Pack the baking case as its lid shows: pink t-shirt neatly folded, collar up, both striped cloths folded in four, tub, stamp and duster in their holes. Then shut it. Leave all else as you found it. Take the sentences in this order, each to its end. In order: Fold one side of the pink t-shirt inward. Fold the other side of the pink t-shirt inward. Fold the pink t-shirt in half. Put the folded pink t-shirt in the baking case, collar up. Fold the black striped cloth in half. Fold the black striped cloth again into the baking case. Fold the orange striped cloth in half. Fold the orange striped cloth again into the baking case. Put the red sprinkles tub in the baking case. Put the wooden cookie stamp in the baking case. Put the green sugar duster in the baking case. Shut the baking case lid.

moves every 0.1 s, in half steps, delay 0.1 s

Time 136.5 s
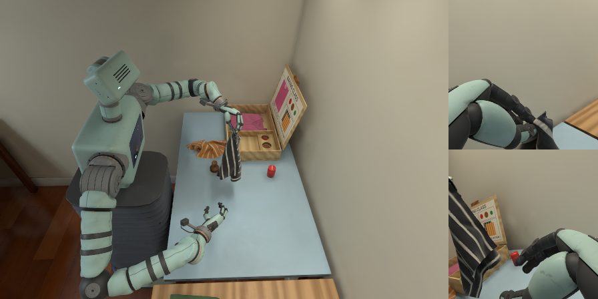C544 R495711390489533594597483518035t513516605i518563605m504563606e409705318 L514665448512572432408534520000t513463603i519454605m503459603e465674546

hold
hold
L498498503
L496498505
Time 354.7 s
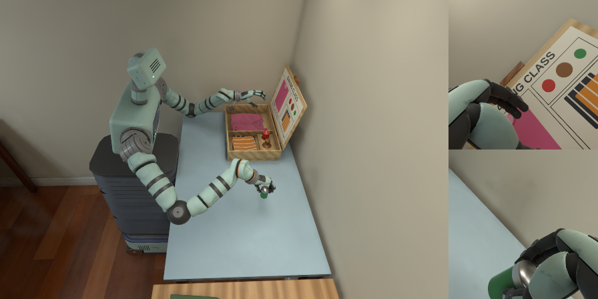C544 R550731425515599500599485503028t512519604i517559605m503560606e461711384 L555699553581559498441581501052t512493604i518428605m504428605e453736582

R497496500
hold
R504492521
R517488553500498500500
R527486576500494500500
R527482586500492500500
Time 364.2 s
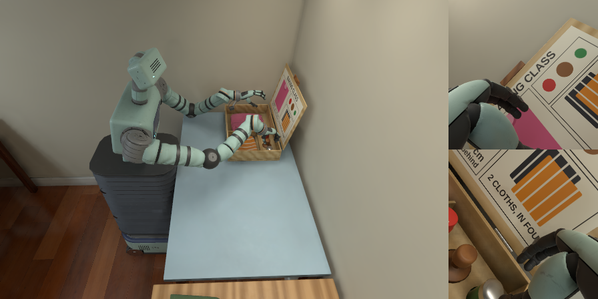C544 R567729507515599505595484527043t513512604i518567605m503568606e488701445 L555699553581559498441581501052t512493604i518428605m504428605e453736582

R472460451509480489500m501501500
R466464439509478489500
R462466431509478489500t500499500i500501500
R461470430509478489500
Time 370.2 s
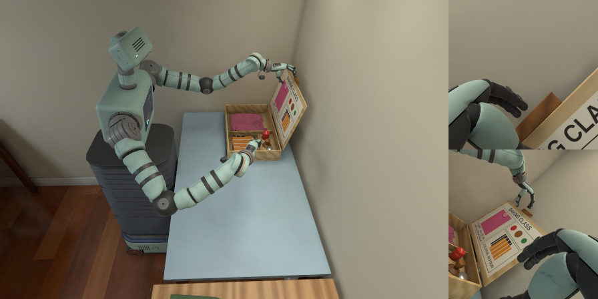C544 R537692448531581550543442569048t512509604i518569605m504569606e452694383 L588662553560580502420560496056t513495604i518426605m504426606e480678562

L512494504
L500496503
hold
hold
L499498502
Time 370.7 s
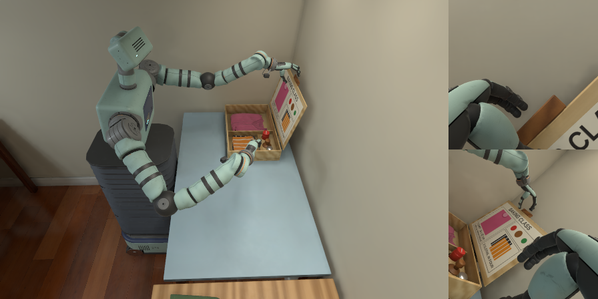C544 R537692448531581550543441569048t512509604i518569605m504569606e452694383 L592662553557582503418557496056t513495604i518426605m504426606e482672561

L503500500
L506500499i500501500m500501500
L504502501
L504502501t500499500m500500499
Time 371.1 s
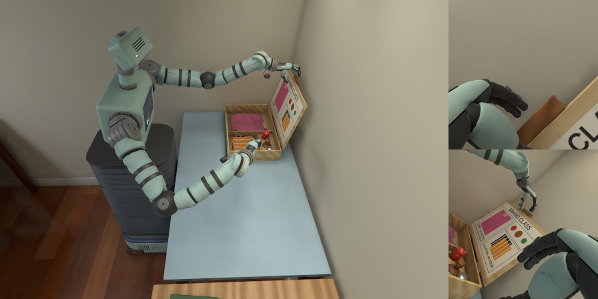C544 R537692448531581550543441569048t512509604i518569605m504569606e452694383 L593662553557582503418558496056t513495604i518426605m504426606e482670560

L504504501i500501500m500501500
L503504502m500501500
L503504502t500498500i500502500
L503506502t500493500i500504500m500502500
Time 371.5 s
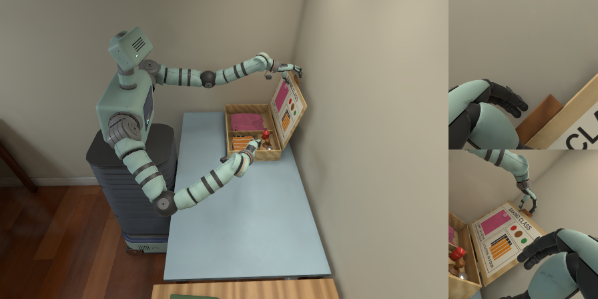C544 R537692448531581550543441569048t512509604i518569605m504569606e452694383 L595664553557582502418558496054t513494604i518427605m504427605e482669560

L502506501t500498500i500502500m500501500
L500506503t500494500i500504500m500503500
L500508503t499500500i500501500m500501500
L500508503t500496500i500503500m500502500
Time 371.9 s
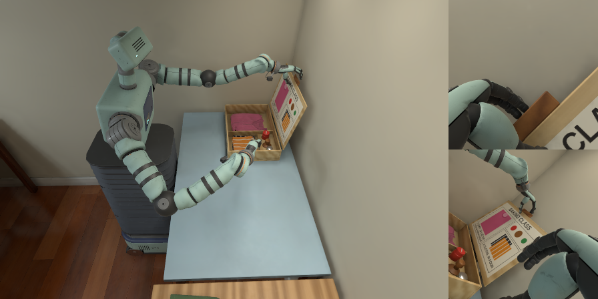C544 R537692448531581550543441569048t512509604i518569605m504569606e452694383 L596666553558582503418558496048t513490604i518430605m504429605e483668559

L500504503t500499500m500502500
L500504503t500496500i500505500m500505500
L500502503t500496500i500505500m500505500
L499502504m500505500
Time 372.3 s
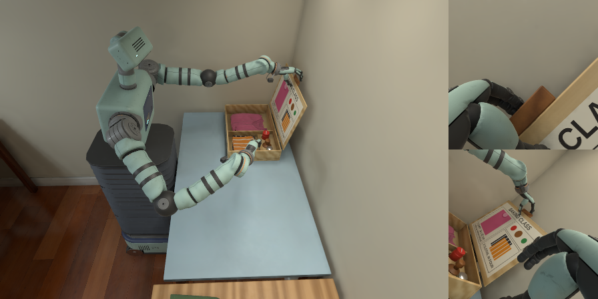C544 R537692448531581550543441569048t512509604i518569605m504569606e452694383 L598668554558582503418558496043t513488604i518433605m504431605e483667559

Lm500501500
Lt500495499i500503499m500502499
Lt500499500i500501500m500501500
Lt500496500i500503500m500503500
Lt500502500i500499500m500501500
Lt500502500i500499500
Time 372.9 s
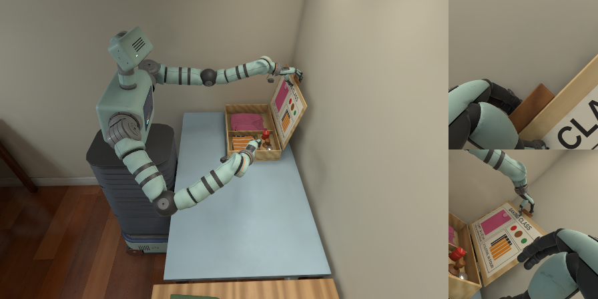C544 R537692448531581550543441569048t512509604i518569605m504569606e452694383 L598669554558582503418558496031t513482604i518439605m504437605e483666559

hold
L492498501
hold
hold
hold
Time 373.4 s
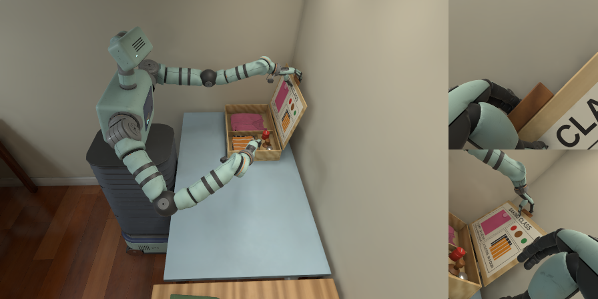C544 R537692448531581550543441569048t512509604i518569605m504569606e452694383 L598669554558582503418558496034t513484604i518438605m504437605e483667559

hold
L492494501500498500500t500496500i500502500m500501500
L489492501t500499500i500501500
L487492500t500497500i500501500
L486494502t500501500
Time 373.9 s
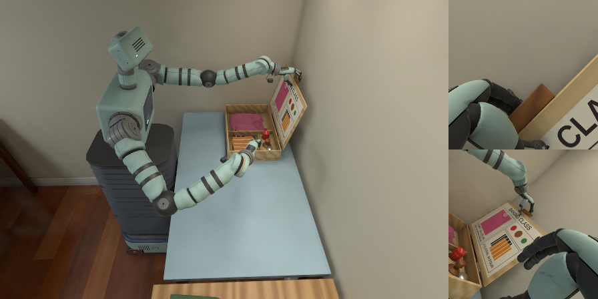C544 R537692448531581550543441569048t512509604i518569605m504569606e452694383 L597668554557582503418558496031t513482604i518439605m504438605e483668559

L486494502t500499500i500501500m500502500
L484492501t500498500m500501500
L484494501t500495500i500503500
L484494501i500503500m500501500
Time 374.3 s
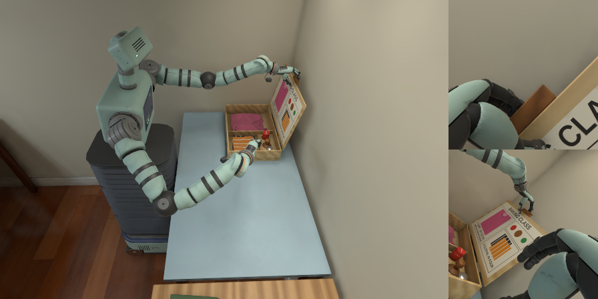C544 R537692448531581550543441569048t512509604i518569605m504569606e452694383 L595667554557582503418558496030t513482604i518439605m504439605e482671560

L484494501t500501500i500499500
L484494501i500500501
L486494502t500503500
L486494502i500501500
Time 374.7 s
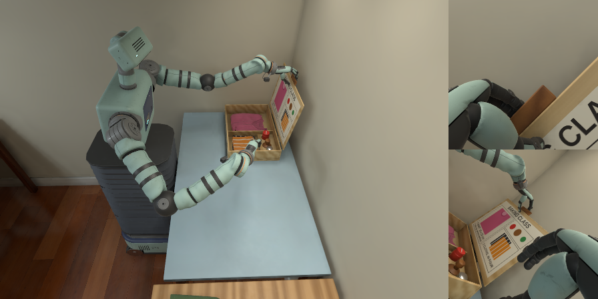C544 R537692448531581550543441569048t512509604i518569605m504569606e452694383 L592667554557582503418557496028t513480604i518439605m504440605e481675561

L484496501498500499500i500503499
L484494501500500497500t500499500i500502499m500501500
L486494502
L486494502i500501500
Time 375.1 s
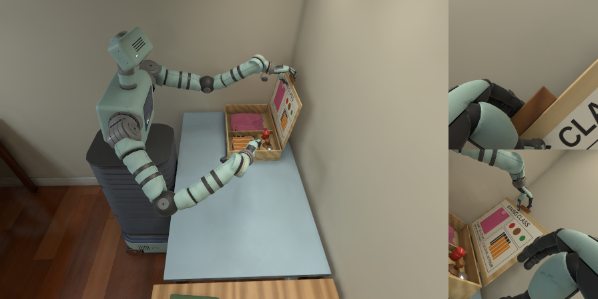C544 R537692448531581550543441569048t512509604i518569605m504569606e452694383 L590666553558581503419558496028t513481604i518441605m504440605e480678561

L486494502t500501500i500500501
L486496502t500499500i500501500
L484496501t500495499i500503499m500501500
L484496501
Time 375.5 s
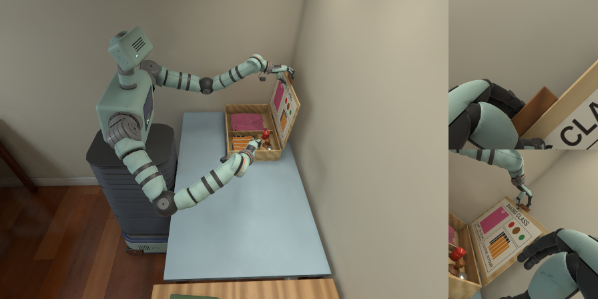C544 R537692448531581550543441569048t512509604i518569605m504569606e452694383 L587666553558581503419559496027t513481604i518441606m504441605e479680562

L487494500500500497500m500502500
L489496501i500502500
L492498501t500503501i500498501m500500501
Lm500499500
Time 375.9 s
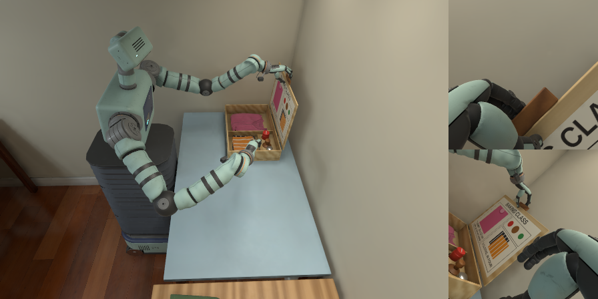C544 R537692448531581550543441569048t512509604i518569605m504569606e452694383 L585665553559580503420559496020t513476603i518444604m504443605e479683562

hold
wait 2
Lt500501500
L499496502
hold
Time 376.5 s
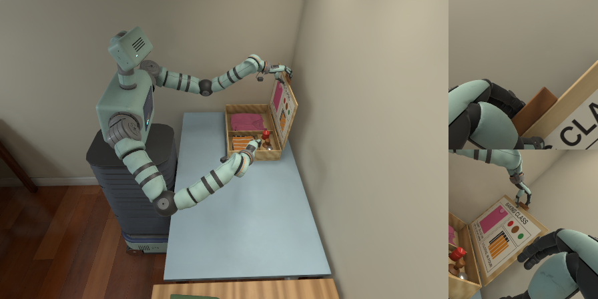C544 R537692448531581550543441569048t512509604i518569605m504569606e452694383 L585665553559580503420559496025t513479604i518442605m504442605e478683562

hold
hold
L488496503i500501500m500501500
L478496503501502498500t500499500
L473496502500502497500t500496499i500503499
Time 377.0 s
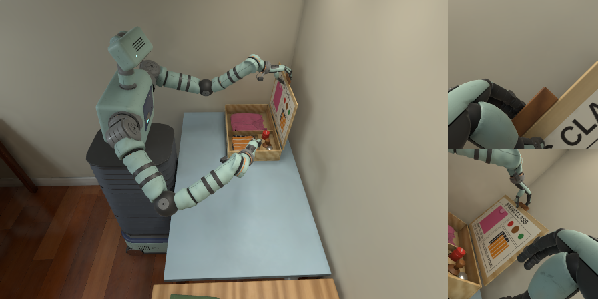C544 R537692448531581550543441569048t512509604i518569605m504569606e452694383 L584665553559580503420559496025t513479604i518441605m504442605e478683562

L472496501500500497500t500495499i500504499
L467496500501500496500t500495499m500501500
L467498500501500496500t500498500
L464498500499500494500t500498500i500502500
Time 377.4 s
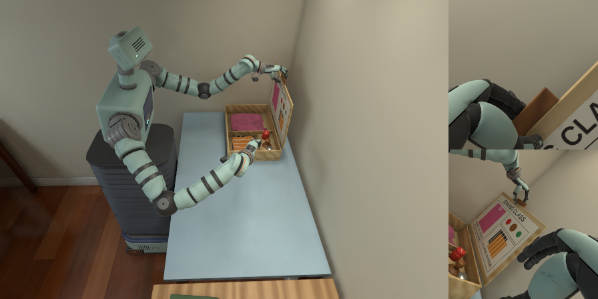C544 R537692448531581550543441569048t512509604i518569605m504569606e452694383 L578665553561579503421562496019t513475603i518445605m504443605e476689563

L462498501499500494500t500499500i500501500
L460502500500500493500t500502500i500498500
L460504500500500493500t500499500i500501500m500501500
L459504501500500493500t500502500i500499500m500499500
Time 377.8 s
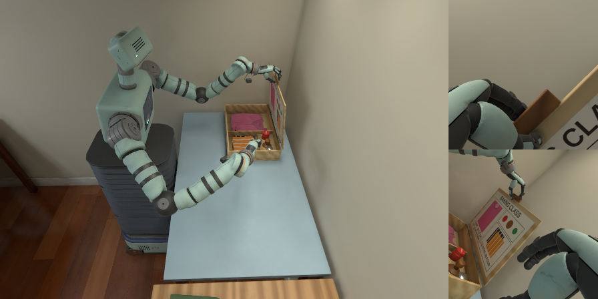C544 R537692448531581550543441569048t512509604i518569605m504569606e452694383 L571665553565576503424565497017t513474603i518446605m504443605e472697563

L457506500500500493500t500497500i500502500m500501500
L456508499499500492500
L456508499500500490500
L457510500500500490500t500497500i500501500
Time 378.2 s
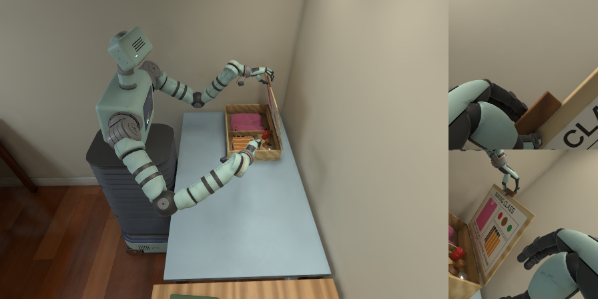C544 R537692448531581550543441569048t512509604i518569605m504569606e452694383 L562667552570572503429570496016t513474604i518447605m504444605e466705564

L457512500500500490500t500498500i500501500m500501500
L454514500500500490500t500498500i500502500
L454516500500500490500m500501500e461534511
L457518500500500493500t500497499i500502500m500502500e461530511
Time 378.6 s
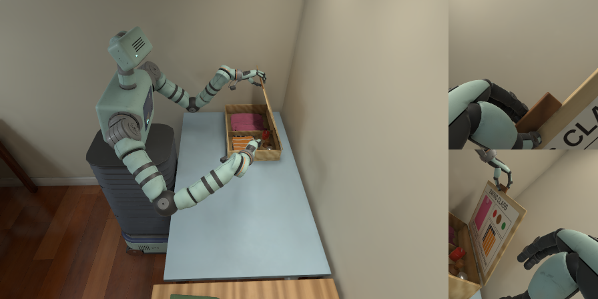C544 R537692448531581550543441569048t512509604i518569605m504569606e452694383 L552670552575566504434575497014t513473604i518448605m504445605e458714565

L457518500500500493500t500502501i500498501
L458518498500500493500i500498501
L458520498500500493500t500503501
L460522500499500494500
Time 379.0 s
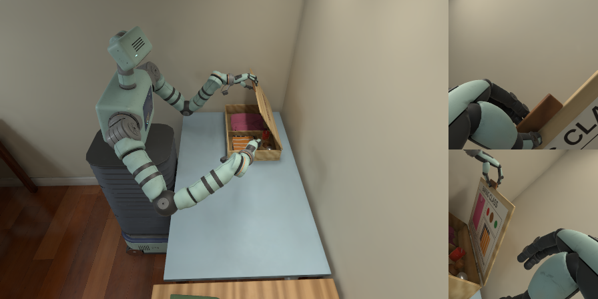C544 R537692448531581550543441569048t512509604i518569605m504569606e452694383 L543674552579561504439579497014t513474605i518448605m504447605e448721566

L463522499499500494500
L464522500501500496500
L467524500501500496500e458516518
L468524498t500498499
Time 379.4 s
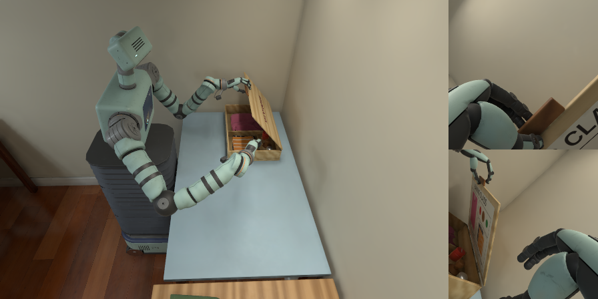C544 R537692448531581550543441569048t512509604i518569605m504569606e452694383 L535679551582558504442582497017t512477605i518447606m504447605e438727566

L469522501500502497500t500497499
L472522501
L473522499t501496499e465510513
L474522501t501496499e466508514
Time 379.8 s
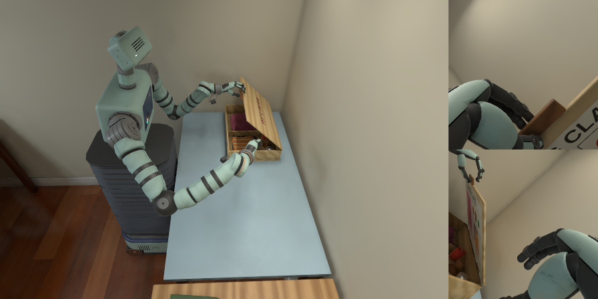C544 R537692448531581550543441569048t512509604i518569605m504569606e452694383 L528685551583556504444583498017t512477605i518447606m504447605e429730569

L476520502500500497500t501496499e468508506
L477518500t501496499e469508501
L480516500t500496499
L483514499t500496499
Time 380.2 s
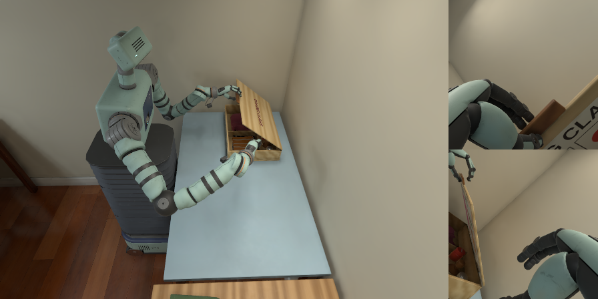C544 R537692449531581550543442569048t512509604i518569605m504569606e452694383 L523690551584555504445584497016t513476604i518447606m504447605e421733570

L484512501
L490506500t500496500
hold
hold
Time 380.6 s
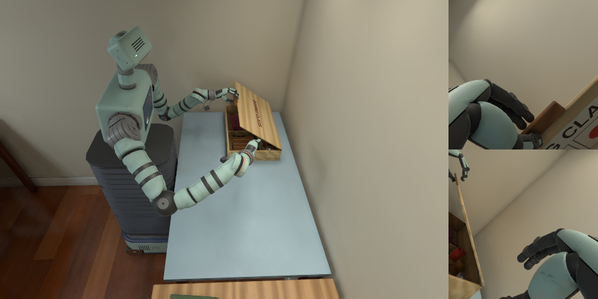C544 R537692448531581550543441569048t512509604i518569605m504569606e452694383 L520694550584555504445584497015t513475604i518447606m504447605e416733570

Lt501496499
L499498502
L494504501
L490510500
L486514499
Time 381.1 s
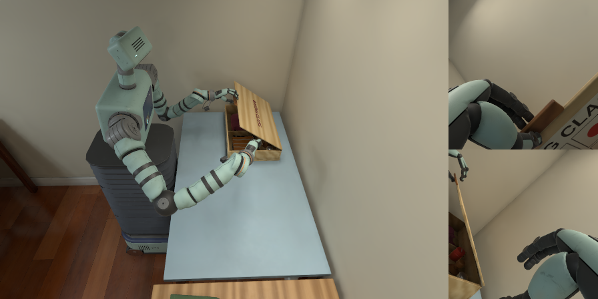C544 R537692448531581550543442569048t512509604i518569605m504569606e452694383 L520695550584555504445584497013t513473604i518447606m504447605e415734570

L482518501
L480522500t500498500
L480526500500500497500t500499500
L480530500e464500505
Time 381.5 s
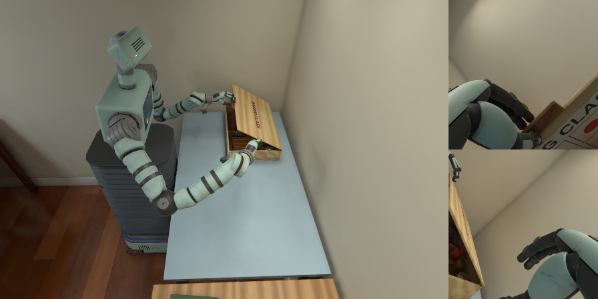C544 R537692448531581550543442569048t512509604i518569605m504569606e452694383 L516700550584555504445584497014t513474605i518447606m504447605e409735569

L480534500500500500500t500498499e466498514
L482534501e465498506
L482534501e465500493
L483534499e466500489
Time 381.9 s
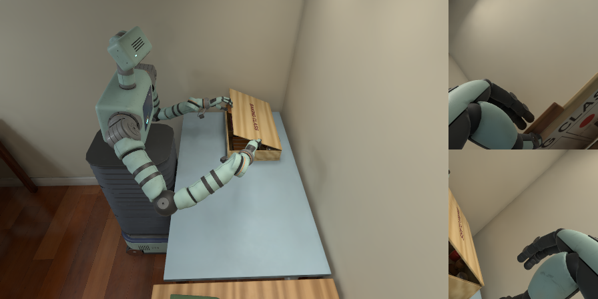C544 R537692449531581550543441569048t512509604i518569605m504569606e452694383 L512708550584554504446584497015t513475604i518447606m504447605e400734570

L483534499e471498495
L484534501e475496503
L486532502e481496505
L489530501e483498502
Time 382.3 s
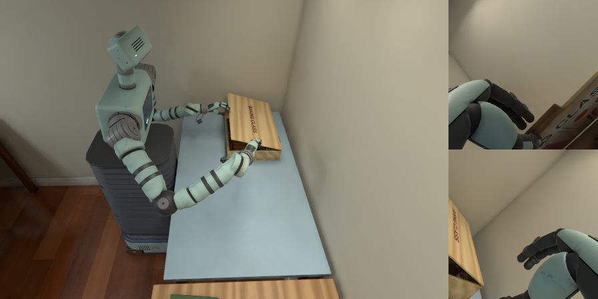C544 R537692448531581550543441569048t512509604i518569605m504569606e452694383 L509716550584554504446584497015t512475604i518447606m504447605e393734568

L490530500e485498493
L492528501
L492526501500500503500t501498500i500499500m500499501
L494524501
